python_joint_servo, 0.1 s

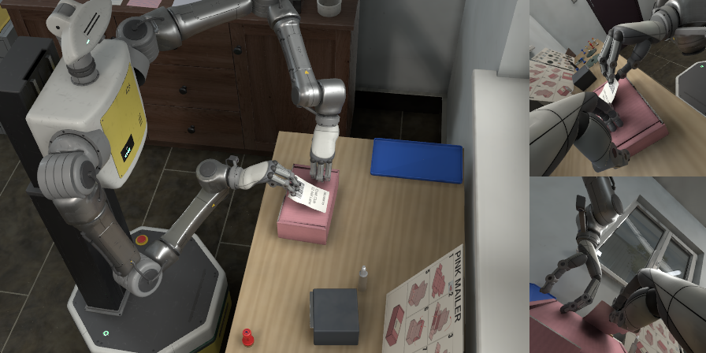R joints 12 6 -58 102 -77 -65 79, 546 40 869, 85 -2 -53, 53 -2 85, 0, tips 18 45 134, 23 56 135, 7 57 135, -12 52 132. L joints 81 57 -93 106 106 -42 -36, 601 149 831, 0 13 -99, 0 99 13, 40, tips 14 -22 134, 25 -78 135, 7 -78 135, -11 -79 131. Torso joints 666. Base. Camera 777 -1094 2259, -17 63 -76, 98 19 -6
right.servo_j([0.204, 0.104, -1.010, 1.778, -1.345, -1.129, 1.383])
right.gripper.move(0.000)
right.move_thumb(0.018, 0.045, 0.134)
right.move_index(0.023, 0.056, 0.135)
right.move_middle(0.007, 0.057, 0.135)
right.move_ring(-0.012, 0.052, 0.132)
left.servo_j([1.421, 0.996, -1.621, 1.847, 1.854, -0.736, -0.620])
left.gripper.move(0.040)
left.move_thumb(0.014, -0.022, 0.134)
left.move_index(0.025, -0.078, 0.135)
left.move_middle(0.007, -0.078, 0.135)
left.move_ring(-0.011, -0.079, 0.131)
torso.move(0.666)
base.move(0.000, 0.000, 0.000)

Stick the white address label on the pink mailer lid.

right.servo_j([0.213, 0.096, -0.999, 1.793, -1.327, -1.127, 1.352])
right.move_thumb(0.018, 0.064, 0.127)
right.move_index(0.022, 0.043, 0.130)
right.move_middle(0.006, 0.051, 0.133)
left.servo_j([1.420, 0.989, -1.629, 1.842, 1.846, -0.737, -0.616])
left.gripper.move(0.042)
left.move_index(0.025, -0.080, 0.136)
left.move_middle(0.007, -0.081, 0.136)
